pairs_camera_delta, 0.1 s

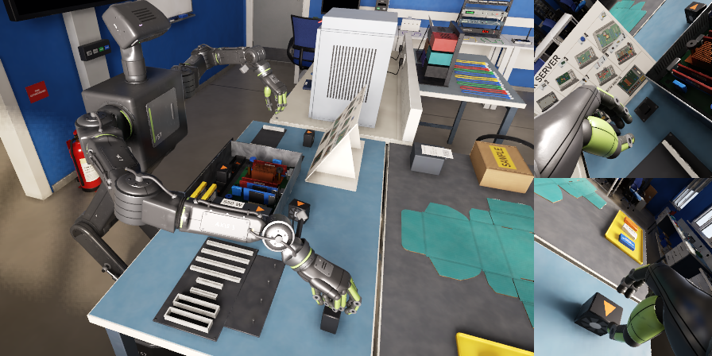R 151 280 782, 14 87 48, 92 6 -39, 47, tips 15 16 124, 24 78 125, 6 78 126, -10 40 65, -21 39 60. L 29 -277 1411, -2 83 55, -84 -31 44, 13, tips 15 -33 125, 24 -61 125, 7 -61 125, -10 -40 66, -22 -39 60. Base. Camera 745, 3 -83 -56

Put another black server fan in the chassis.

R: position x=+0 y=+2 z=+3 rotation rx=+0.2 ry=+0.0 rz=+0.0 grip=+5 thumb thumb_x=+0 thumb_y=-3 thumb_z=+0 index index_x=+0 index_y=+3 index_z=+0 middle middle_x=+0 middle_y=+2 middle_z=-1 ring ring_x=+0 ring_y=+0 ring_z=-1 little little_x=+0 little_y=+0 little_z=+0 | L: position x=+0 y=+0 z=+0 thumb thumb_x=+0 thumb_y=+0 thumb_z=+0 index index_x=+0 index_y=+0 index_z=+0 ring ring_x=+0 ring_y=+0 ring_z=-1 little little_x=+0 little_y=+0 little_z=+0 | base forward=+0 left=+0 turn_left=+0.0
